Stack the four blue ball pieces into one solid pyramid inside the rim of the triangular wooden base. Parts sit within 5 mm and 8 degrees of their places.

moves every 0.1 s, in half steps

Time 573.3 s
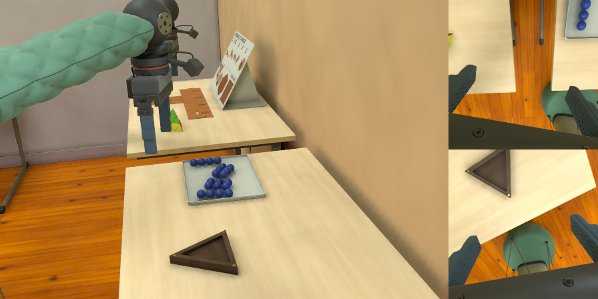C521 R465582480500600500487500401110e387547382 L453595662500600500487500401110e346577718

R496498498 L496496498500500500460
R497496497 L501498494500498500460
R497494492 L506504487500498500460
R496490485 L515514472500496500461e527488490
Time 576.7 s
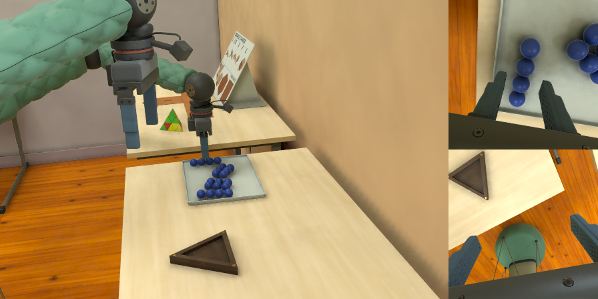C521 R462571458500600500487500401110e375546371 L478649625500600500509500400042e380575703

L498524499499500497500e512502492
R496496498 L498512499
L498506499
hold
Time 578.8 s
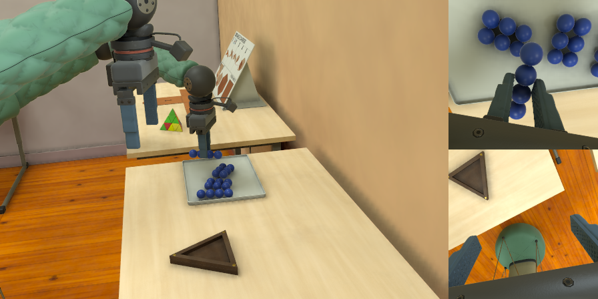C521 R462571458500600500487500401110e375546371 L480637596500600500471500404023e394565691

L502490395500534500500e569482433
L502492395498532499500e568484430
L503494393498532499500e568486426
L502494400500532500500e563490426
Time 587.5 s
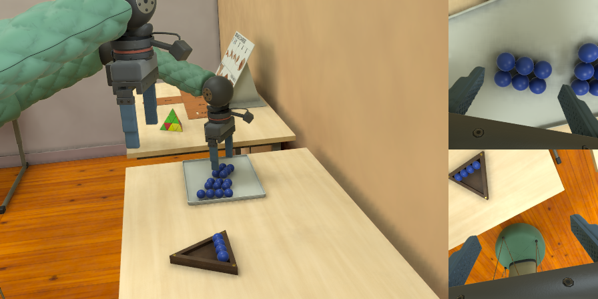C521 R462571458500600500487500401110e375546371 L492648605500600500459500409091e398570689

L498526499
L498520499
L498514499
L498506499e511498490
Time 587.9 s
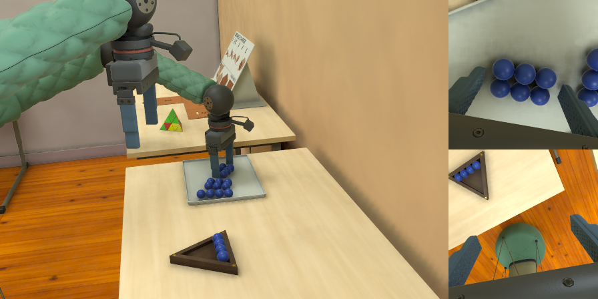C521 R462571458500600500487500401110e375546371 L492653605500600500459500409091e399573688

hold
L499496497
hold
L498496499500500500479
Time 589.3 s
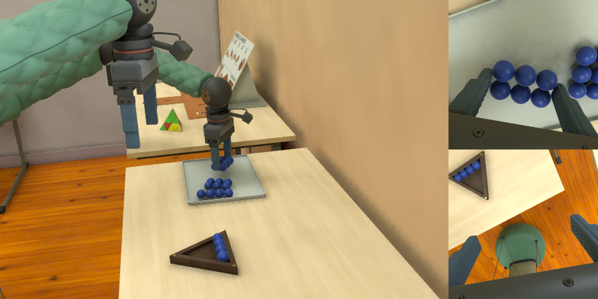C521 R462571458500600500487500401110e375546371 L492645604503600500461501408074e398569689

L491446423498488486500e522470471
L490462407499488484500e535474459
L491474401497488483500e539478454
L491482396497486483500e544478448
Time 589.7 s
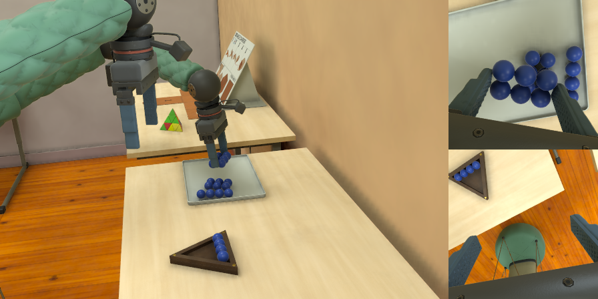C521 R462571458500600500487500401110e375547371 L491637585515599499470504405074e402563682

L490486398497486483500e546478444
L489490396498488481500e549480437
L489492396498488481500e551482433
L488494397497488483500e551482429
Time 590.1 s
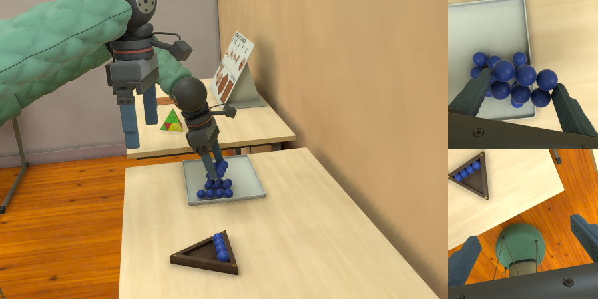C521 R462571458500600500487500401110e375546371 L489635563528596500480505402074e411557670

L490494398497488483500e551482422
L489496400497488483500e549486417
L488496397497486483500e550486411
L491498401497486483500e549490408
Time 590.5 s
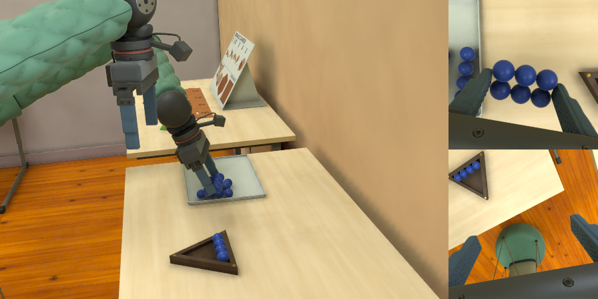C521 R462571458500600500487500401110e375546371 L487635540540592501491505401074e421552654

L489498400497488483500e547490403
L489500400497488483500e545494398
L490500398498488481500e543496392
L490502398498488481500e540498386
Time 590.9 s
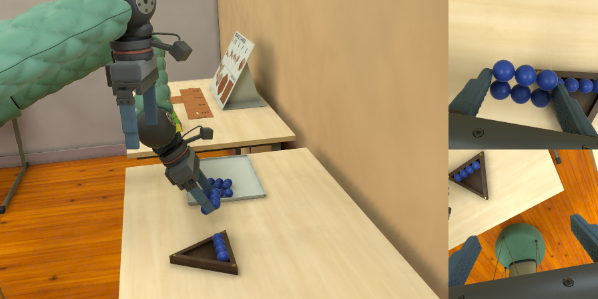C521 R462571457500600500487500401110e375546371 L485636518551586504501504400074e430549633

L490504403497488483500e534502388
L490506416497488483500e529508399
L492506432497488483500e523512412
L494504455498490486500e517512435
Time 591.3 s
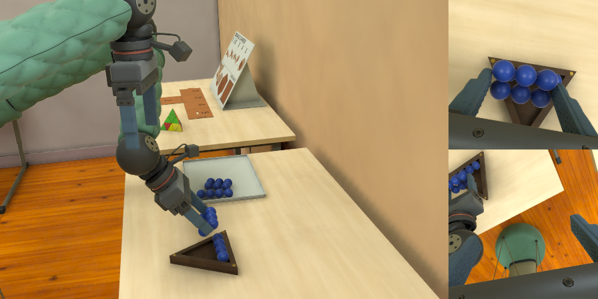C521 R462571457500600500487500401110e375546371 L484638499561579508511502401074e435548611

L497502474498492490500e512512455
L498498490498496495500
L496498498
hold
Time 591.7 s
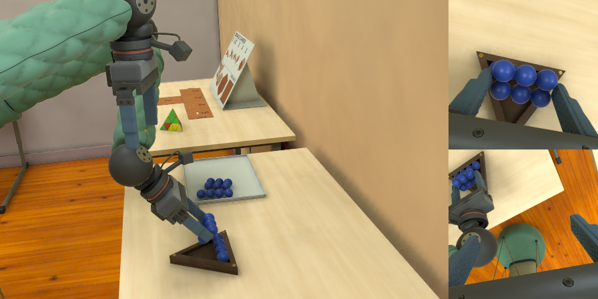C521 R462571457500600500487500401110e375546371 L483638495564576510515500401074e436548606

hold
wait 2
L498498504
L500498504
hold
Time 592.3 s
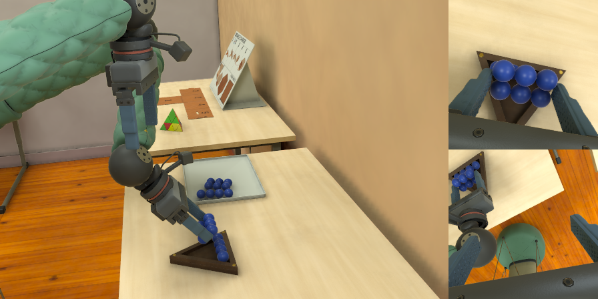C521 R462571457500600500487500401110e375546371 L484639495564576510515500401074e436548606

L498496504
hold
hold
L501504503502500492500
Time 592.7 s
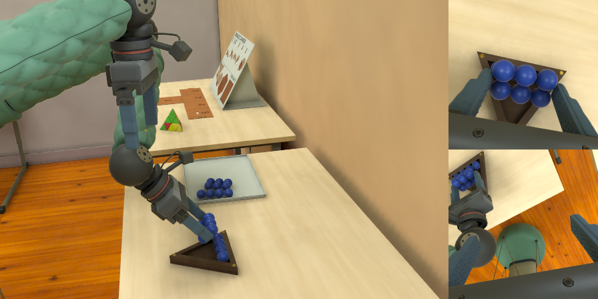C521 R462571457500600500487500401110e375546371 L484639496564576510515500401074e436548607

L503512503503500484500
L505520503502500477500
L507524503504498473500e511516463
L507526503503500475500e511518463
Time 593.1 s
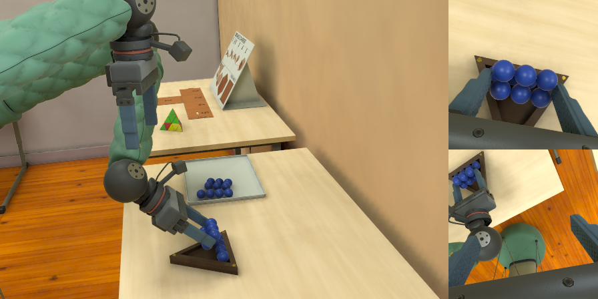C521 R462571457500600500487500401110e375546371 L485643496575565512515500401074e437549602

L505522503503500479500e511520467
L505518504e509522480
L503514503
L503508503
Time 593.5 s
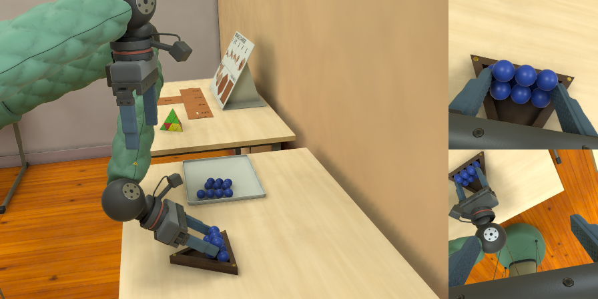C521 R462571457500600500487500401110e375546371 L487648496581558513515500401074e438551598

L501502503500500500512
hold
hold
hold
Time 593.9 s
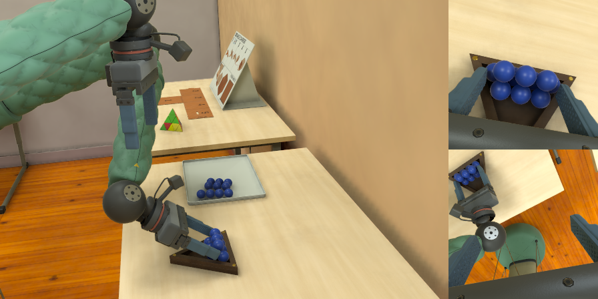C521 R462571457500600500487500401110e375546371 L487649496581558513515500401086e439552598

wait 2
L491488500
L482478501500500500477
L466460502500502504500e493482506
L456446510499504511500e486470525
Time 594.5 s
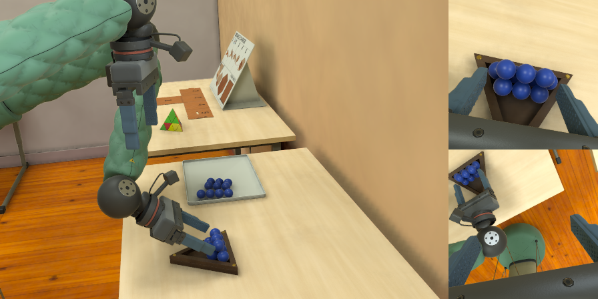C521 R462571457500600500487500401110e375546371 L483644496580559512515501401075e437549599

L464446540500508520500e480472566
L478454576501510527500e475480605
L495470597500510529500e473496620
L507484604502510529500e471508623
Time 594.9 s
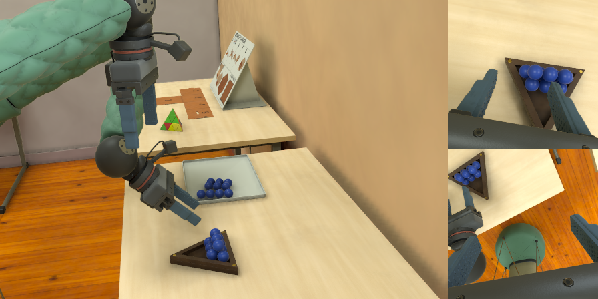C521 R462571458500600500488500401110e376546371 L478635509569572507508503400063e431542620

L512494607502510529500e469518618
L513496605500510529500e466520612
L514498603501510527500e464522600
L514498603503510528500
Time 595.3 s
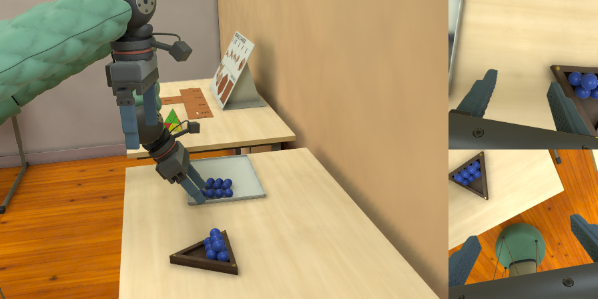C521 R462571457500600500487500401110e375546371 L481635532553585503499504400063e422545646

L514500603503510528500
L515504606502510529500e467536580
L515508602501510527500e469534567
L515508602501510527500e472538560
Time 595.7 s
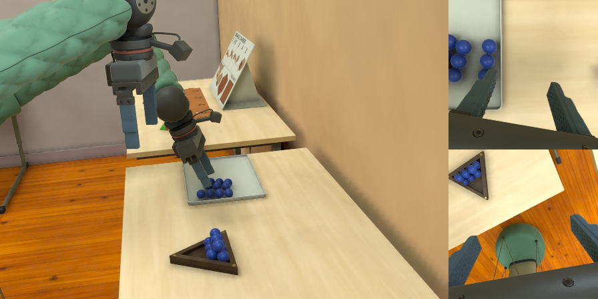C521 R462571458500600500487500401110e375546371 L484636555534594500490504401063e413551665

L514514603502510529500e476538551
L512518598503510528500e481534540
L511524586503510528500e493536525
L508526568503510528500e504532511
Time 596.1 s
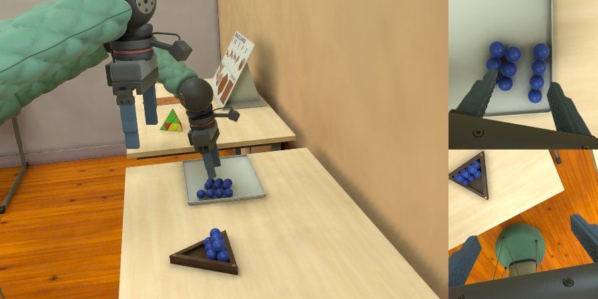C521 R462571458500600500487500401110e375546371 L487640576513599499482502402063e407558676

L506522545502508523500
L502514523501506516500
L498504508
hold
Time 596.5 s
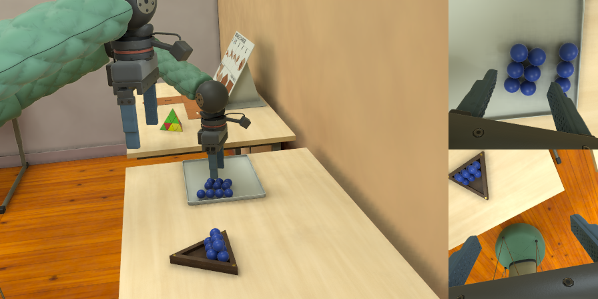C521 R462571458500600500487500401110e375546371 L488644582500600499477499403063e407562677

L498496499
hold
L498498499
hold
hold
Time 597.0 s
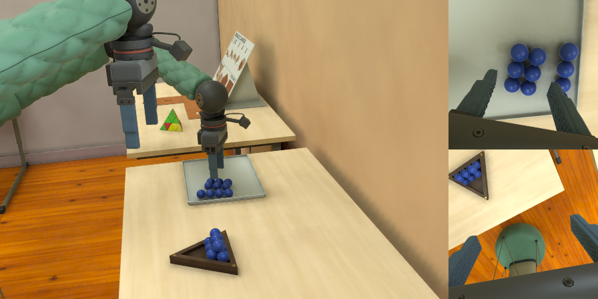C521 R462571458500600500487500401110e375546371 L488644582500600499477500403063e407562677

L497496497
hold
hold
hold
L498506499
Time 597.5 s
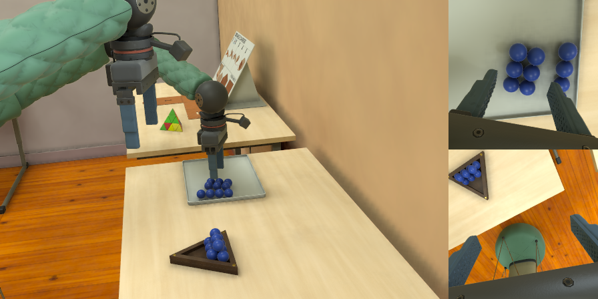C521 R462571458500600500487500401110e375546371 L488644582501600499477500403063e407562677

L498514499
L499524497
L499528497
L498528499e518512484
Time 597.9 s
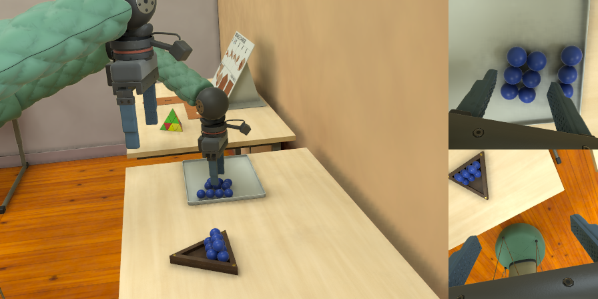C521 R462571458500600500487500401110e375546371 L488650582500600499477500403063e408564677

L498522499
L498512499
L498506499
L498500499
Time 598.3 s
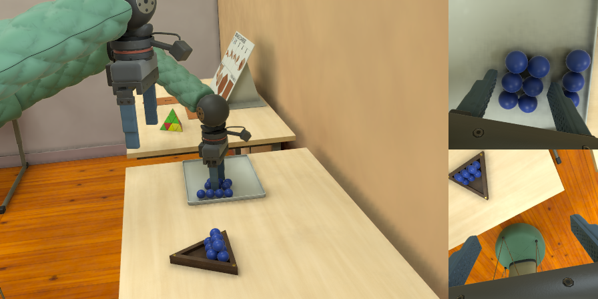C521 R462571458500600500487500401110e375546371 L488654582500600499477500403063e409565676

hold
L498496499502500501482
hold
hold
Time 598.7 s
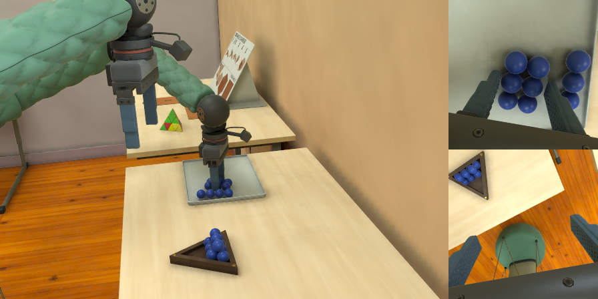C521 R462571458500600500487500401110e375546371 L488654582500600500477500403049e410565676

hold
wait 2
L498488499
L498474499
L498452495498496495500
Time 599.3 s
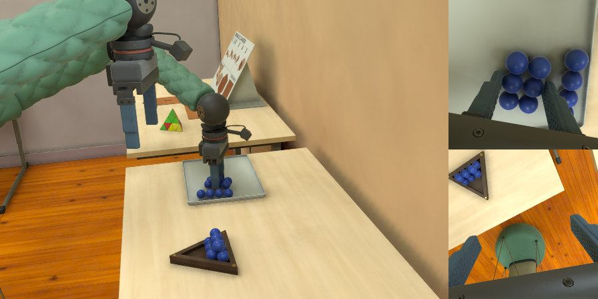C521 R462571458500600500487500401110e375546371 L488652582500600500477500403049e409564676

L496436485498494490500e497476492
L492434456500492485500
L490438427500492480500
L489454409500490480500e531466448
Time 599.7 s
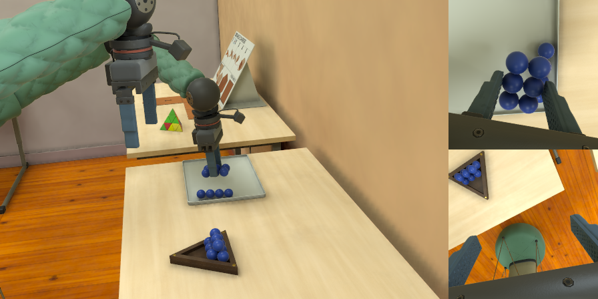C521 R462570458500600500487500401110e375546371 L487639573511599500482502402049e409557674

L490468403499488479500e538468438
L489480400499490479500e540472433
L487484399499490479500e541474426
L486486397499490479500e542474418
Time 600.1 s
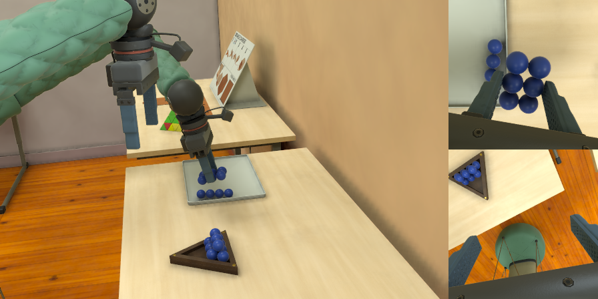C521 R462571458500600500487500401110e375546371 L485634552526597501491504400049e415549660

L486488397498490477500e543476412
L486492397499490478500e543480407
L487496399499490479500e543486403
L488498397499490479500e542486396
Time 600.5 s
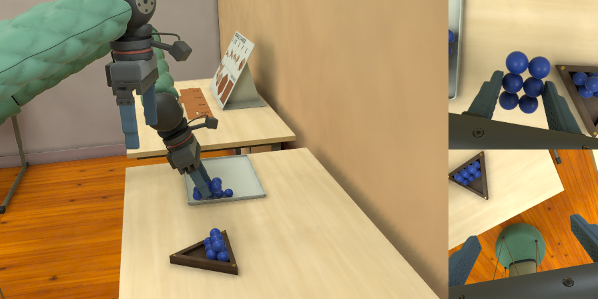C521 R462571458500600500487500401110e375546371 L483633529541591503500504400049e423543642

L487500399499490479500e537486392
L486502401499490479500e534492388
L487504404497490479500e532500389
L489506415498490477500e527502394
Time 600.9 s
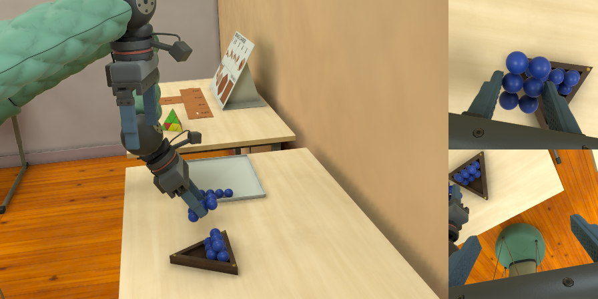C521 R462571457500600500487500401110e375546371 L481634507554584506508502400049e430539619

L491508430499490479500e522506404
L493506453499492484500
L496502476499494488500
L497500492499496493500
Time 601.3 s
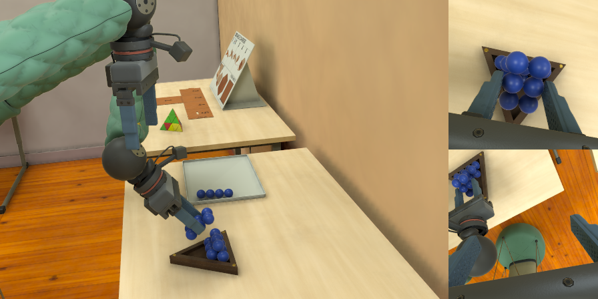C521 R462571457500600500487500401110e375546371 L480636495564577510515500401049e432538604

L496498498
hold
hold
hold
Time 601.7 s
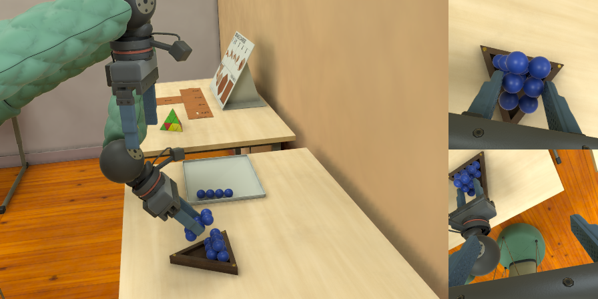C521 R462571457500600500487500401110e375546371 L480636495564576510515500401049e432538602

hold
L500496504
L499496506
hold
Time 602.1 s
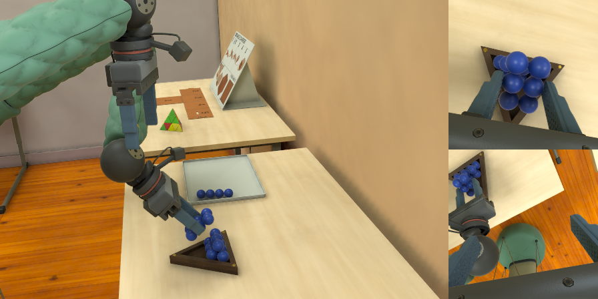C521 R462571457500600500487500401110e375546371 L480636495564576510515500401049e432539603

hold
hold
L501504503501500494500
L503512503502500486500
L505520503504500478500
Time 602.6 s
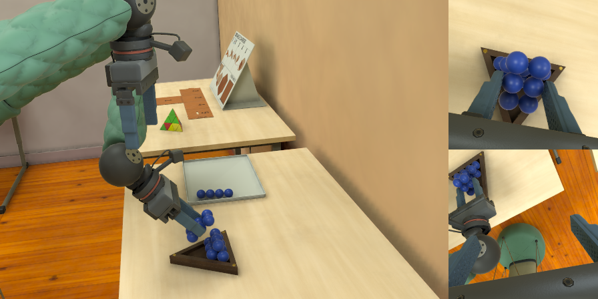C521 R462571457500600500487500401110e375546371 L480638495568573511515500401049e433539601

L507526503505500474500e511514457
L507526503504500478500e510516459
L507522503501500483500e511520467
L505516503500500491500
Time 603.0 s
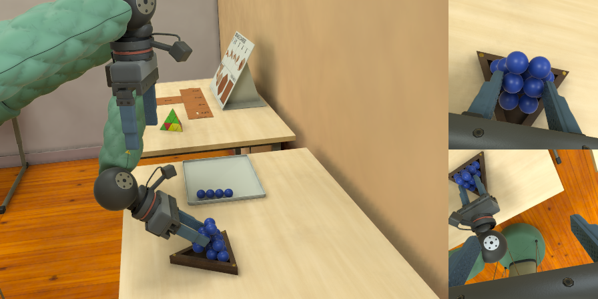C521 R462571457500600500487500401110e375546371 L482644496579560512515500401049e434540595

L503512503
L501508503
L501504503500500500512
hold
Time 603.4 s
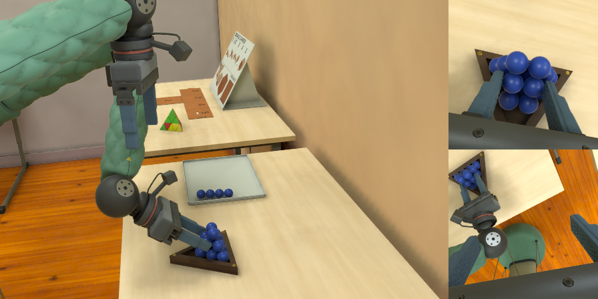C521 R462571457500600500487500401110e375546371 L483646496579560512515500401049e435542594

hold
hold
hold
hold
L491490500
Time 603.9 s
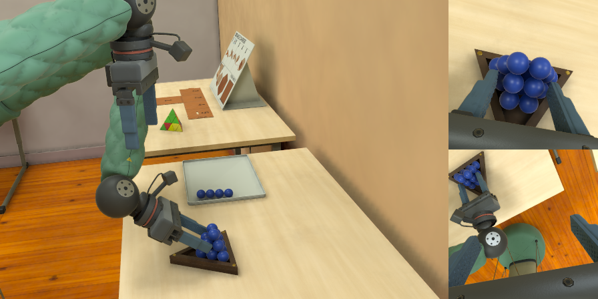C521 R462571457500600500487500401110e375546371 L483646496579560512515500401061e435542594

L482478501500500500481
L469460501499500506500e490482507
L459446507499502513500e484472526
L464442539499504522500e481474569
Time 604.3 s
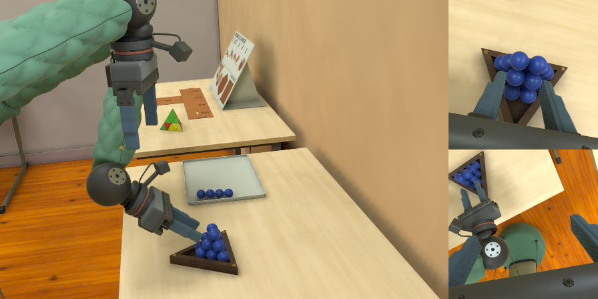C521 R462571457500600500487500401110e375546371 L477639496577563512515501401042e432537597

L479452574498506528500e479484607
L497468596498506532500e480500625
L511486600498506532500e480518623
L518494603498506532500e478526620
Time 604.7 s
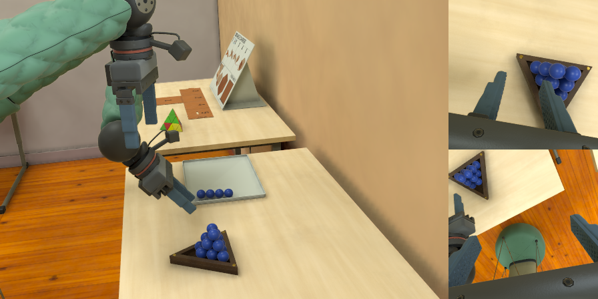C521 R462571458500600500488500401110e375546371 L476632514561579508510502400042e426534623

L517500605499506530500e476532613
L517502605499506530500e476536604
L517506605498506532500e476540595
L519510601499506530500e479544583
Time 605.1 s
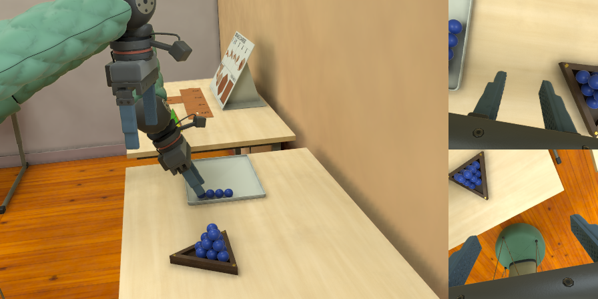C521 R462571457500600500487500401110e375546371 L480633536542591504504502400042e419540647

L520514604499506530500e480548577
L518520603498506532500e482550567
L516524593499504530500e487548551
L514528579499504530500e497546534
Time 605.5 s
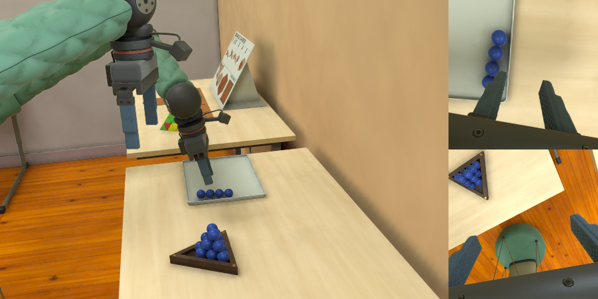C521 R462571458500600500487500401110e375546371 L484638558520598501499501400042e413549664

L510532564499506530500e506544520
L506528540500506524500
L501518521500504515500
L498506508500500509500
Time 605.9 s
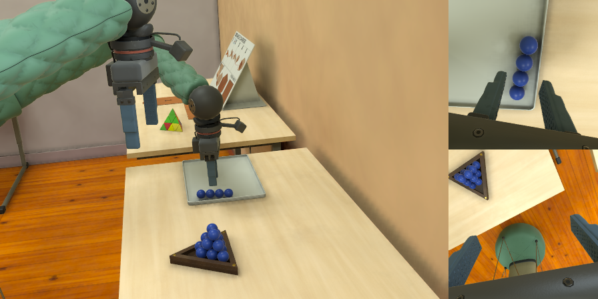C521 R462571458500600500487500401110e375546371 L486644568502600500495500400042e413556668

hold
hold
L498498499
hold
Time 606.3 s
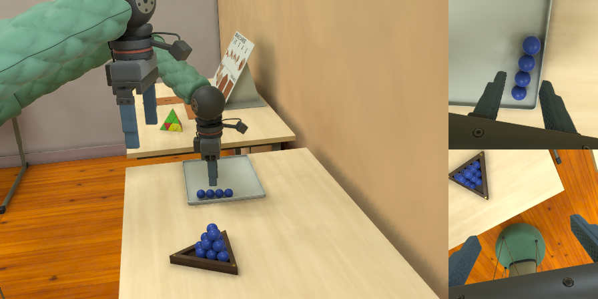C521 R462571458500600500487500401110e375546371 L486644568500600500496500400042e413556668

hold
L499498497
hold
hold
hold
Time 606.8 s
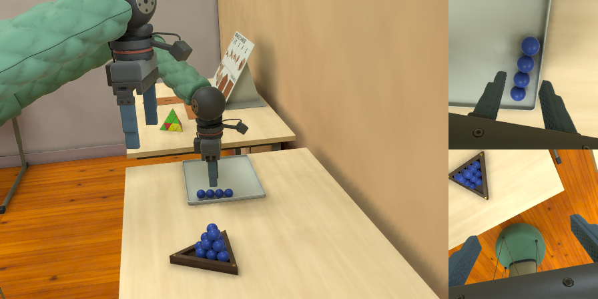C521 R462571458500600500487500401110e375546371 L486644568500600500496500400042e414556667

L498504499
L499514497
L499524497
L498530499
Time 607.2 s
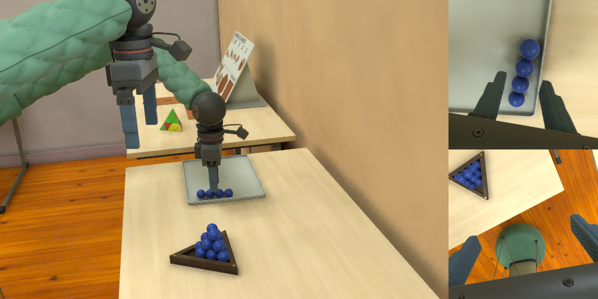C521 R462571458500600500487500401110e375546371 L486649567500600500496500400042e415558667

L497528501e515514487
L497522501
L498512499
L498506499
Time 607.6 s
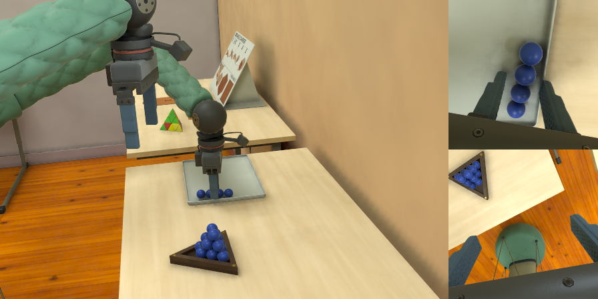C521 R462571458500600500487500401110e375546371 L486654567500600500496500400042e416560666

L498502499
hold
hold
L498496499500500500478
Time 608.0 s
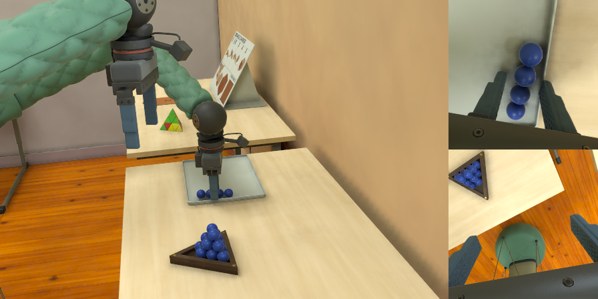C521 R462571458500600500487500401110e375546371 L486654567500600500496500400042e416560666

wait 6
L497496501
hold
hold
hold
